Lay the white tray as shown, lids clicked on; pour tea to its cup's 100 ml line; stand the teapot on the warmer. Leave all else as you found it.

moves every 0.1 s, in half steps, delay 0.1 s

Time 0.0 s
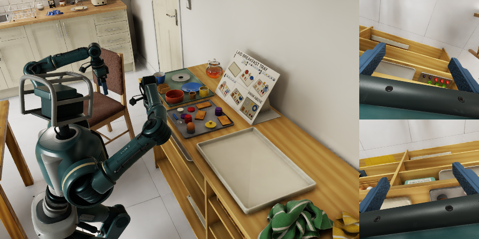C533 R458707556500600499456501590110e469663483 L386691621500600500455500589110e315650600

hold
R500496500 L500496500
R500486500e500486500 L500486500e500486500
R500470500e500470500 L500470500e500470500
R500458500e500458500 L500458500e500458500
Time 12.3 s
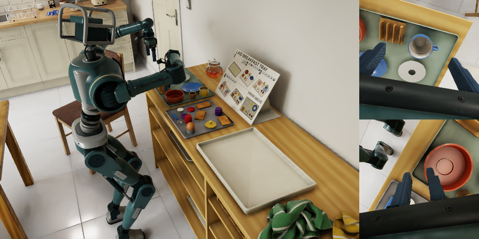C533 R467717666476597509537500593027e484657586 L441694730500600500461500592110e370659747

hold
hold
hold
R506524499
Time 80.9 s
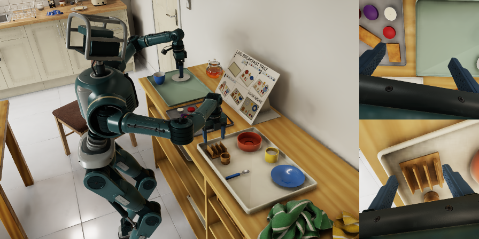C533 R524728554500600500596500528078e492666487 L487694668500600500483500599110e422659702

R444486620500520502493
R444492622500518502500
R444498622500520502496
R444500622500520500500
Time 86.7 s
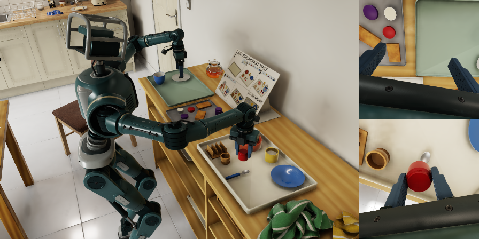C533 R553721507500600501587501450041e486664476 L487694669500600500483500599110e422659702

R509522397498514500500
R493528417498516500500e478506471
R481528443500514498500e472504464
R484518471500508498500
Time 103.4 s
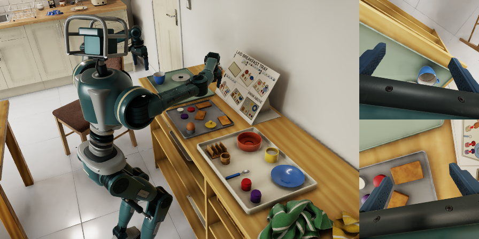C533 R526718663491597524593500536100e509667579 L425694698500600500434500575110e352659693

B515528575
B515529577
B515529576
B514527573
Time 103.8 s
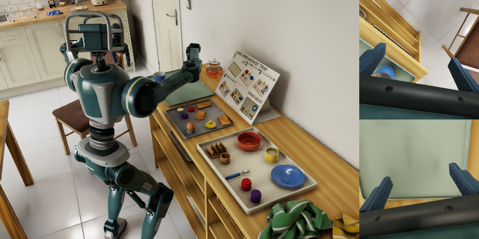C533 R502718697486597522585500553100e500667615 L397694712500600500421500561110e322659692

B513525567
B512522558
B510518548
B507513537
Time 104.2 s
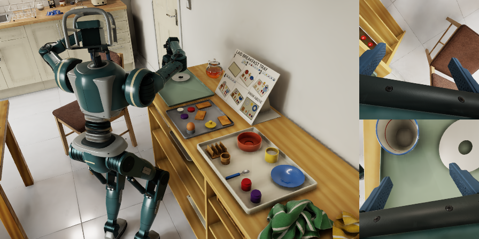C533 R466718730482597518571500571100e485667646 L359694721500600500409500542110e296659686

B505509524
B502504511
hold
hold
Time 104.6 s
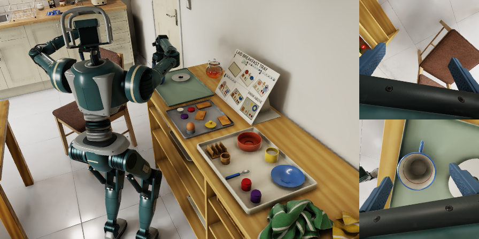C533 R451718740481597517565500576100e477667657 L346694722500600500406500534110e285659682

hold
hold
R491504498500498500500
R486512495
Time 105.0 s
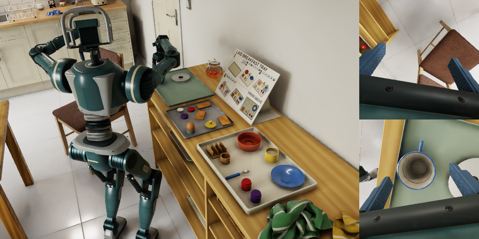C533 R452718739481597517565500576100e478667657 L347694721500600500406500534110e286659682

R489536497
R496556499
R500554500
R500538502
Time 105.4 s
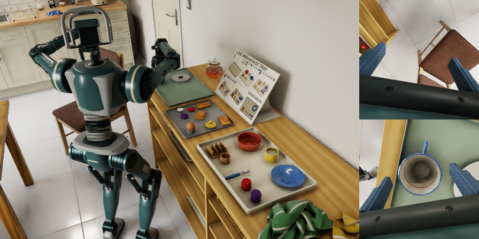C533 R450725739480597517564500577100e478671657 L347694721500600500406500534110e286659682

R500518500
hold
R500500500
R500500500500500500495
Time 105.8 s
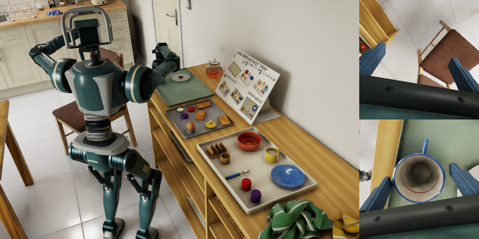C533 R450730739480597517564500577100e478673657 L347694721500600500406500534110e286659682

hold
hold
R500500500500500500495
hold
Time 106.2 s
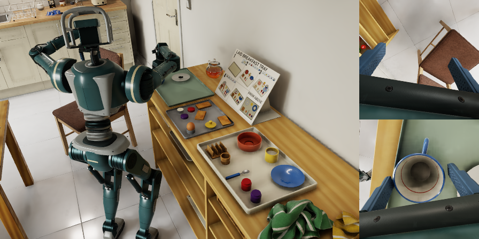C533 R450730739480597517564500577090e478673657 L347694721500600500406500534110e286659682

R500500500500500500495
hold
R500500500500500500495
hold
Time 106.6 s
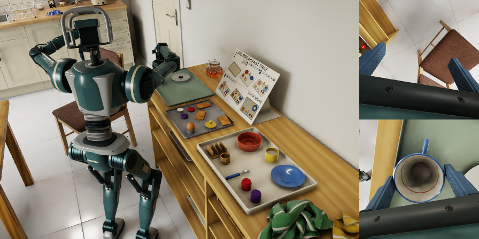C533 R450730739481597517564500577085e478673657 L347694721500600500406500534110e286659682

R500500502500500500495
hold
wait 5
R500500498
hold
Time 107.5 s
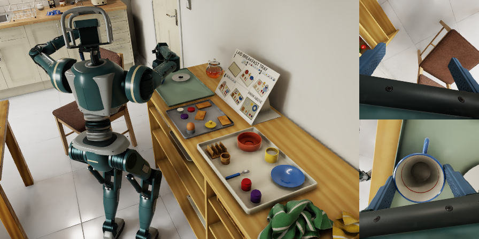C533 R450730739481597517564500577081e477673657 L347694721500600500406500534110e286659682

R502500500
hold
hold
R500486500
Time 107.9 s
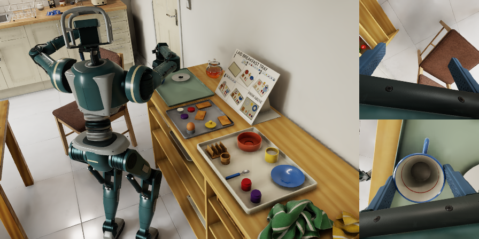C533 R450730739480597517564500577081e477673657 L347694721500600500406500534110e286659682

R503472497500504500500
R525464483500524500500
R550466469500544500500
R566468458500556502500
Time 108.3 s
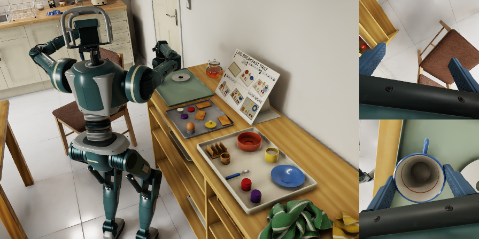C533 R452726738482597518570500572081e481671655 L347694721500600500406500534110e286659682

R567472454499560502500
R569472454498560500500
R569474454498560500500
R571474453500560500500
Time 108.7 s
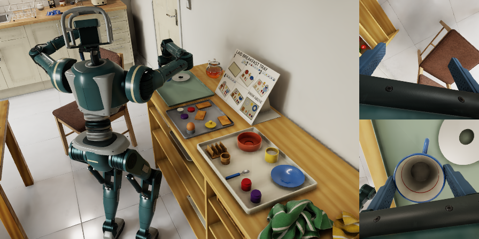C533 R464720730490597524591500541081e497666645 L347694721500600500406500534110e286659682

R572476451500560502500
R574478450500562502500
R573480448498562500500
R572480449498560500500
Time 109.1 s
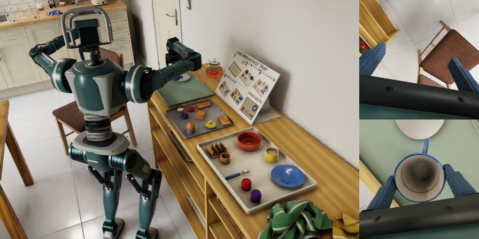C533 R482715718502596526600500492081e507663634 L347694721500600500406500534110e286659682

R572482451498560500500
R573484448500560500500
R573486448500560500500
R572488449500560500500e519488460
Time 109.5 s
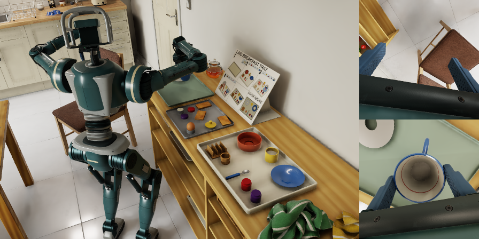C533 R497711707513597522586500450081e513660624 L347694721500600500406500534110e286659682

R570488449500560500500
R568490450500560500500
R568492450498560500500
R568494450500560500500
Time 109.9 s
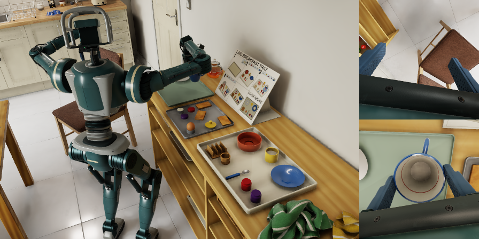C533 R512709696522596515556500417081e517659615 L347694721500600500406500534110e286659682

R564496451500558500500
R551498458500550500500
R538498470500538500500
R521500484500520500500
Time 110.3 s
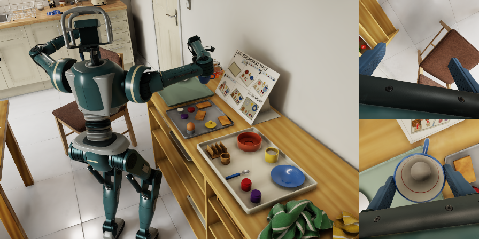C533 R526708686526597505518500402081e519659609 L347694721500600500406500534110e286659682

hold
hold
R500498500500500500500
hold
B499498496
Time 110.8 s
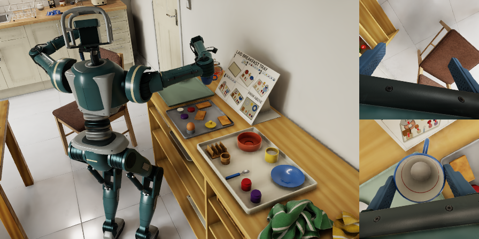C533 R528708684526597502508500400081e520659608 L347694721500600500406500534110e286659682

B497494490
B495489482
B493485475
B491481469
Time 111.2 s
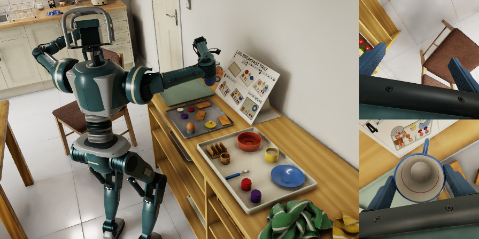C533 R534708676526597501505500400081e522659603 L354694720500600500407500538110e290659683

B488478463
B487474456
B485471451
R500500500 B484469447
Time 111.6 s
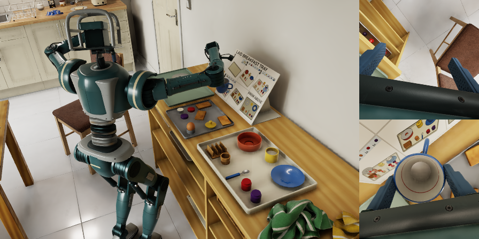C533 R550708650526597498493500400081e529659581 L376694715500600500413500549110e307659685

B482467443
B481465439
B481463437
B481463436
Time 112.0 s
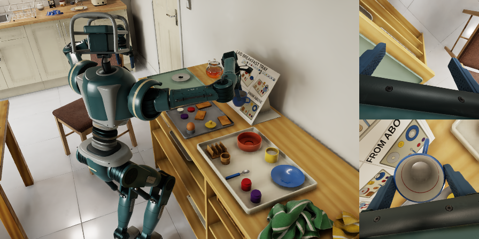C533 R568708609525597494476500403081e535659545 L408694703500600500422500563110e334659685

B480463436
B480463436
B480463437
B481464439
